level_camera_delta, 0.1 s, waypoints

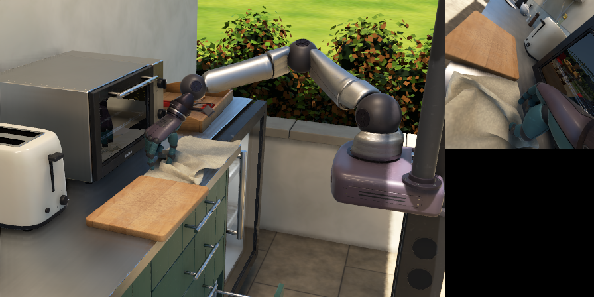R -156 608 1495, -7 100 0, -71 -5 -70, 28, tips 15 17 124, 15 77 125, 6 43 74, -10 40 66, -21 39 59. Camera 1535, 1 35 94, 100 -3 0

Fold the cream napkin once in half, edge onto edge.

R498501503498511498493t500505500i500495500m500500499r500500499l501500500
